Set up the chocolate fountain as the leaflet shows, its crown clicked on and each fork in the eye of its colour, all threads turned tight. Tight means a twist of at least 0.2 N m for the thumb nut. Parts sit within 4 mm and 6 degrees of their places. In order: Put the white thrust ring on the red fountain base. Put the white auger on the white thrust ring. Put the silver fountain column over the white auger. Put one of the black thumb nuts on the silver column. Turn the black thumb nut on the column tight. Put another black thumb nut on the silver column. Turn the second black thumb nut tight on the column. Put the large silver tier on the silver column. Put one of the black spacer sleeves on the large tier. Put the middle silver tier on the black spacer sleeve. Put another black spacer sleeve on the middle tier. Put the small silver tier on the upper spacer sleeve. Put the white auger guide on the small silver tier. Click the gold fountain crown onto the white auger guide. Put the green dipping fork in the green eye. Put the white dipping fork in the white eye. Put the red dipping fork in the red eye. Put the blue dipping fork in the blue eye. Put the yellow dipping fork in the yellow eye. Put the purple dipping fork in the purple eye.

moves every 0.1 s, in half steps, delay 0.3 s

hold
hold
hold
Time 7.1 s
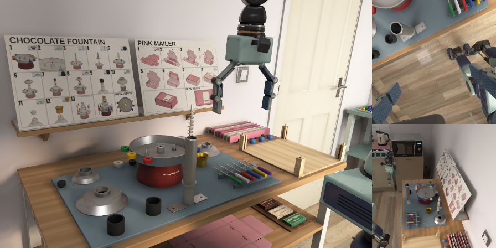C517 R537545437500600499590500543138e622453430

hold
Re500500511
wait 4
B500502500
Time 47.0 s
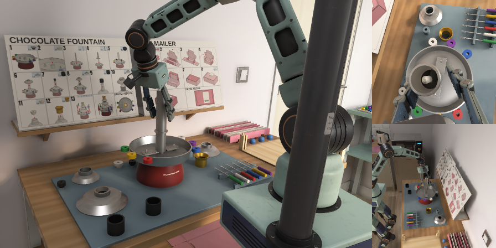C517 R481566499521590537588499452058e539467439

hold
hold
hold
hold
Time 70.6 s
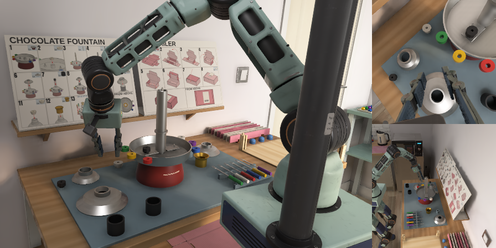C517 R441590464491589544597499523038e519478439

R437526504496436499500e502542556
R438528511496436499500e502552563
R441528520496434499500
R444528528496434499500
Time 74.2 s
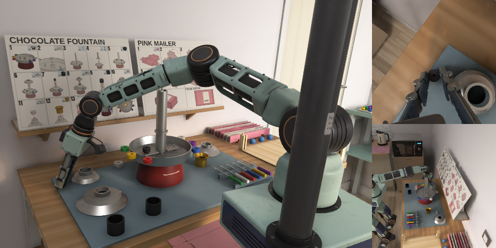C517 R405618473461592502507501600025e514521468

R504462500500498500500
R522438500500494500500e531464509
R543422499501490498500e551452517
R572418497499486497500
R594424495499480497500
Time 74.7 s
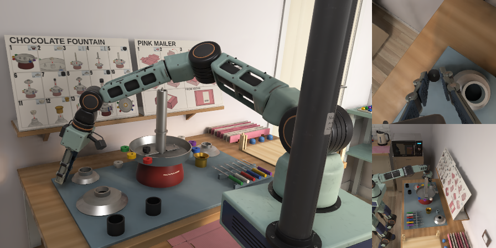C517 R406613473461592502506501600025e515519468

R607426495499478497500
R608426496499476497500e609452518
R608428498498478495500e608464513
R611428501498478495500e609468507
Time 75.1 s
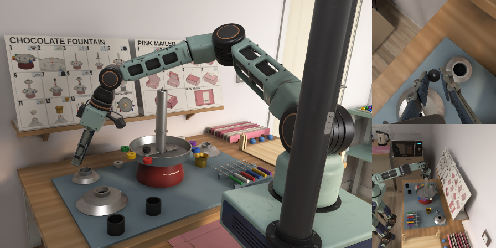C517 R425594472461592498493500600025e536502473

R610430503499478497500e609472501
R611432506499480497500e609476494
R612436508499482497500e609484490
R613440513499482497500
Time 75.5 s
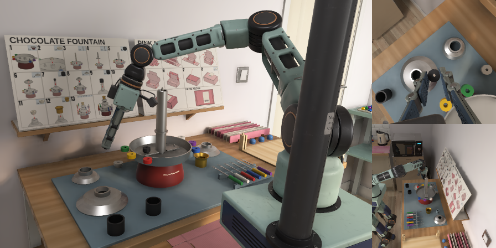C517 R449578472463593492477499597025e560494474

R616446522498484499500
R616454533496486499500e605512482
R615470548496490500500e599526486
R606488566497490501500e586536492
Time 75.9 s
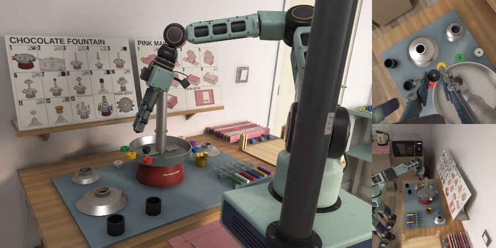C517 R473565475465593488465499594025e584491470

R581514584497486501500e551552511
R551542596497480501500e514564531
R514566597500478500500e478570547
R489578586503478499500
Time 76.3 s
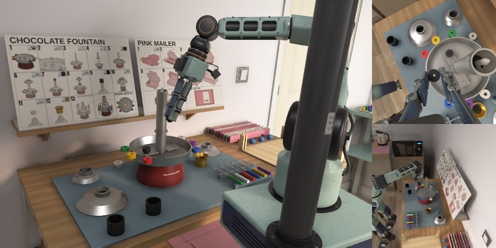C517 R493561485464592484458499591025e599496468

R479578561503482499500
R485570535502490501500
R494554517502496501500
R497540507
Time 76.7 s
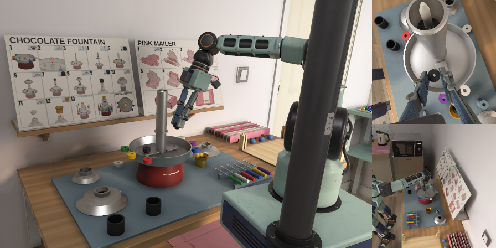C517 R495575504467592477444500583025e597510476

R499522504
R500514500
hold
R500504500
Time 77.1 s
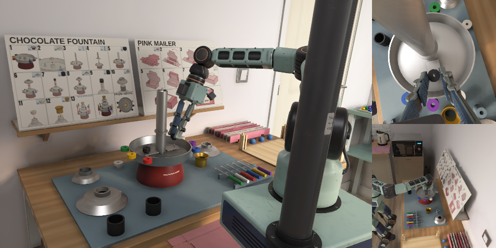C517 R494585508467592477442500581025e593517480

hold
R500500500
hold
hold
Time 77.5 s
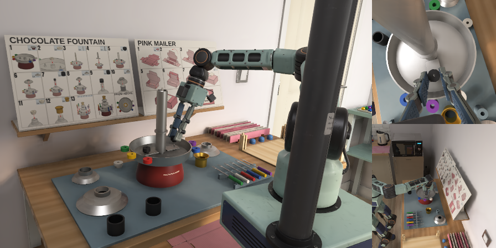C517 R494586508467592477442500581025e593517480

R500506500
R500512500
R500512500
R500508500
R503508499e501510503
R502510501
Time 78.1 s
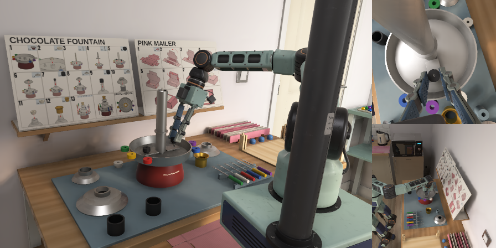C517 R494588508467592477442500581025e593518481

R502508501
R500506500
hold
R500502500501500498510
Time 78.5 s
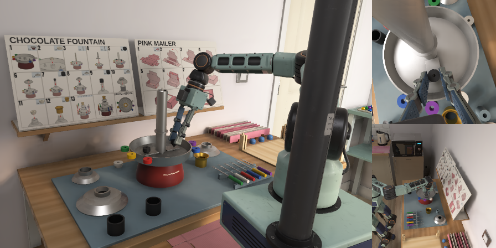C517 R494590508467592477442500581025e593520481

R500500500500500500503
hold
hold
hold
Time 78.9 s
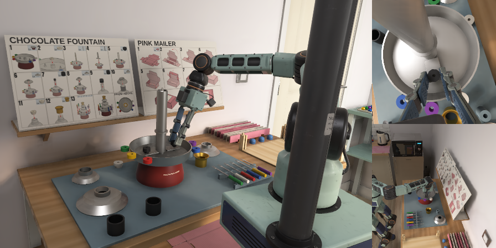C517 R494590508468592477442500581030e593519481

hold
hold
R509506510
R511510515
R488506498
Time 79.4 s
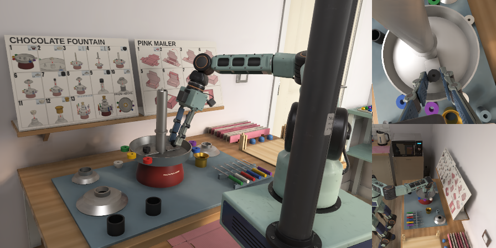C517 R494590508467592477442500581028e593520481

R462504477
R466502470
R491500484
R529498509e523508496
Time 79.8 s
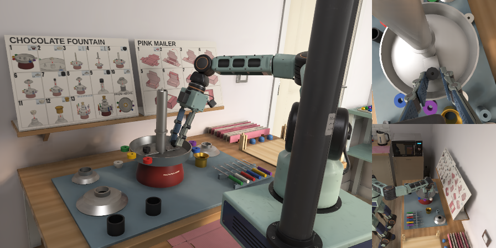C517 R492592507468592477442500581029e592520482

R545498528
R536500529
R507500515
R473500492
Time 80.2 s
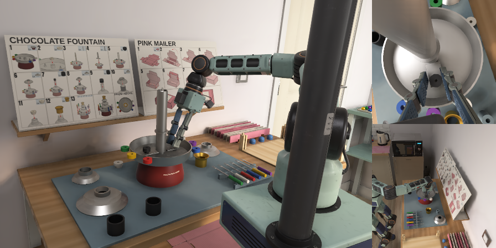C517 R495592508467592477442499581029e595520481

R453502472
R465500469
R493500485
R529500509
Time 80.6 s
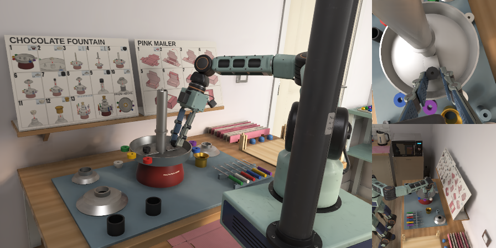C517 R494592508468592477442500581029e593521481

R545500528e528510494
R534500528e515514499
R505500515
R473500492
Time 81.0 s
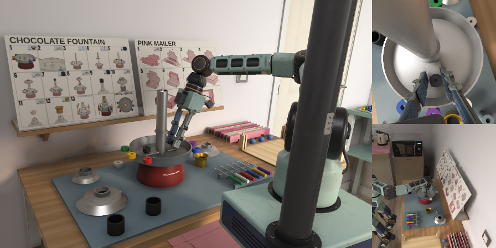C517 R495592508467592477442499581029e594520481

R455500472
R466500472
R493500485
R529500509
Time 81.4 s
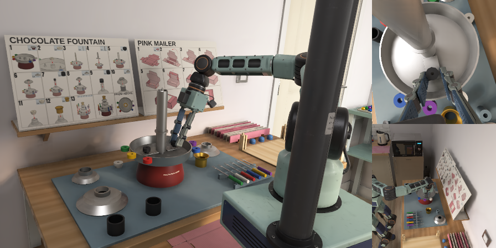C517 R494592508468592477442500581029e593521481

R545500528
R534500528
R507500515e496512505
R471500491
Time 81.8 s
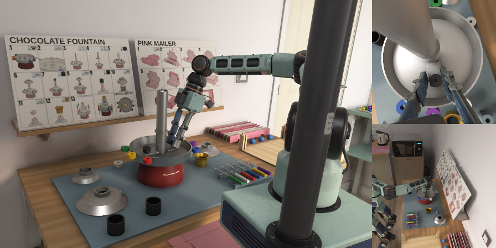C517 R494592507467592477442499581029e593519481

R453500472
R466500472
R493500485
R529500509
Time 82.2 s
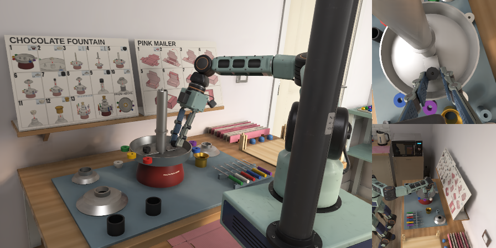C517 R493592508468592477442500581029e593521481

R545498528
R534500530
R505500515
R471500491e480504507
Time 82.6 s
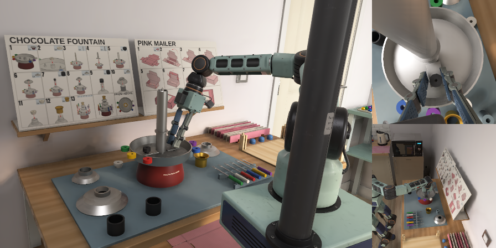C517 R494592507467592477442499581029e593519481

R453500472e476502508
R464500471
R491500484
R527500508
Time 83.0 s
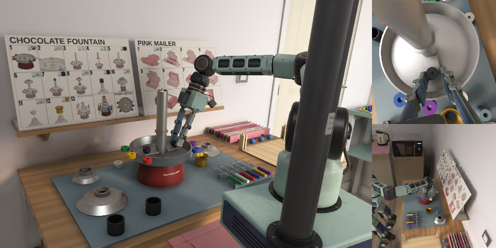C517 R494592508468592477441500581029e593520481

R545500528
R534500530
R506500517
R471500491
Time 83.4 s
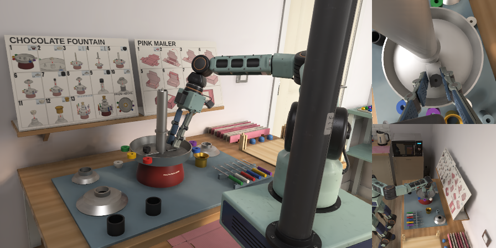C517 R495592508467592477442499581028e594520481

R453500472e474496507
R464500471e483496504
R491500484e503498499
R529500509e519500494
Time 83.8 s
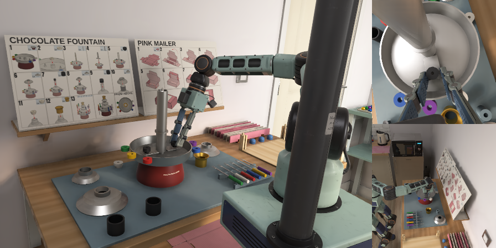C517 R494592508468592477441500581029e593520481

R545498528e526504493
R534500528e516510497
R505500515
R471500491
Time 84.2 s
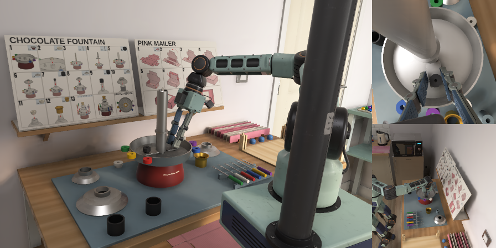C517 R494592507468592477442500581028e593520481

R455500472
R464500471
R493500485
R527500508
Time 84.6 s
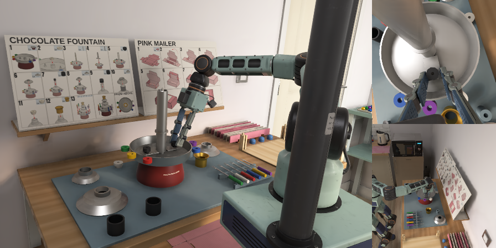C517 R492592507468592477442500581029e592520482

R544498530500500500500
R534500530
R505500515
R471500491e482508508
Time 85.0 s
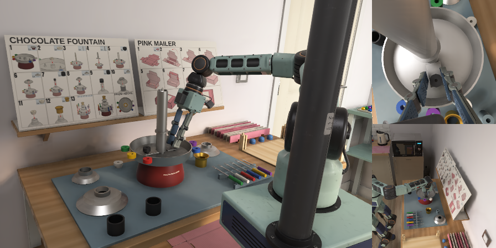C517 R493592507467592477442499581029e593519481

R453500472
R464500471
R491500484
R528500511
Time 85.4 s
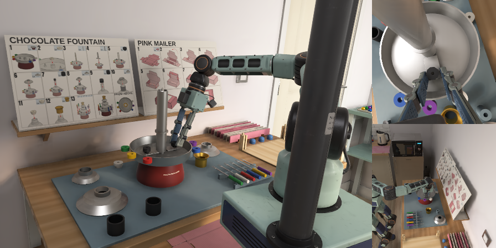C517 R492592507468592477441500581029e592520482

R543500527
R525500518
R494500500
R481500493
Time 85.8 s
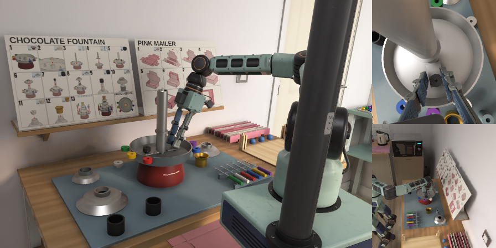C517 R494592507468592477442499581029e593520481

hold
hold
hold
R511500511
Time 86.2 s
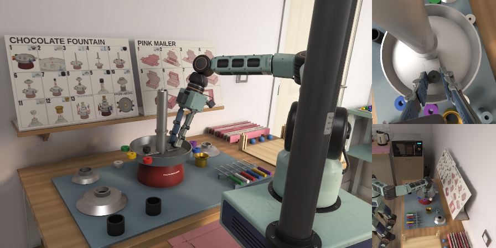C517 R494592507468592477442500581028e593520481

R517500517
R492500499e497504501
R464500476e483504506
R466500470e489498502
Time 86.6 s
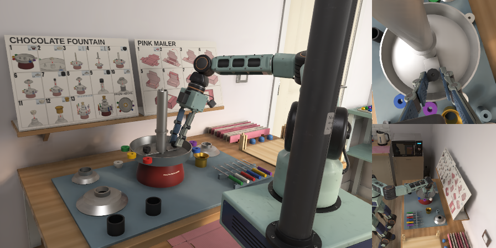C517 R496592509468592477442500581029e594520481

R495500485
R529500509
R545500528
R536500529
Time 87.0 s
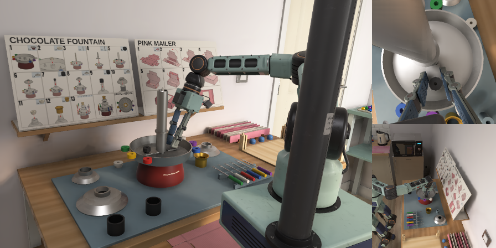C517 R491592505468592477442500581028e592520482

R507500515
R471500491
R456500470
R466500470
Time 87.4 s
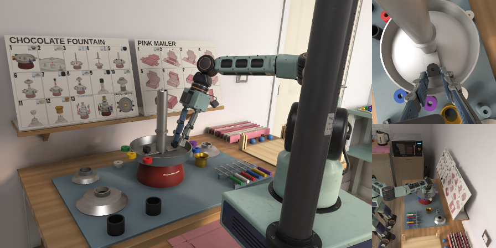C517 R497592510467592477442499581028e595520480

R494500483e504502500
R529498509
R546500530
R536500529
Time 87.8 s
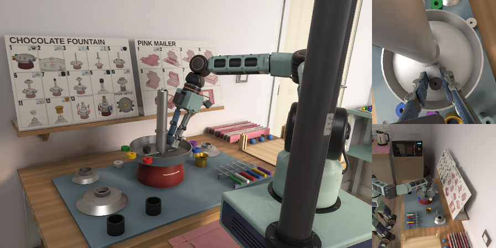C517 R491592505468592477442500581028e591519481

R509500516
R473500492
R456502470
R461502468
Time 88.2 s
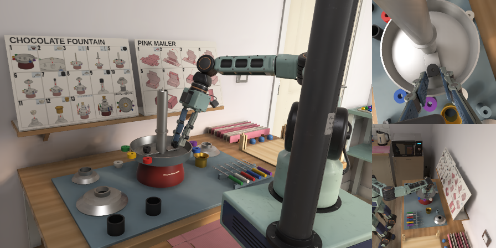C517 R497591509467592477442499581028e595520481

R491500484e507502498
R530498511
R545500528
R526502521
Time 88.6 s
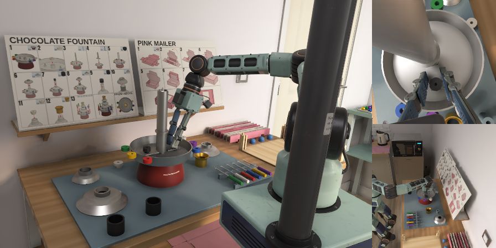C517 R491592505468592477441500581028e591519481

R496500500
R485500494
hold
R500500500
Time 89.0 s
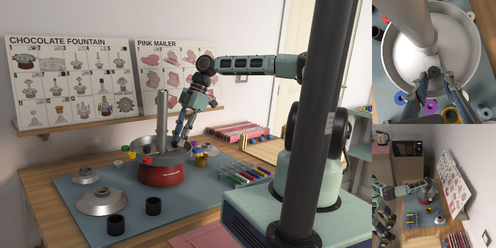C517 R495592508468592477442500581028e594520481

R500500500500500500471
hold
hold
hold
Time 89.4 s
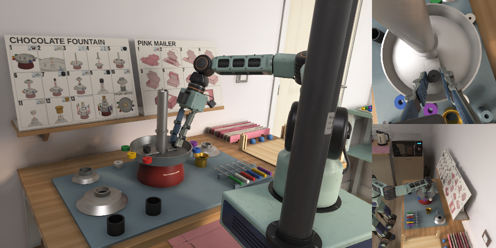C517 R494592507468592477442500581028e594520481

hold
hold
R500500500500502500500
R500500500500512500500
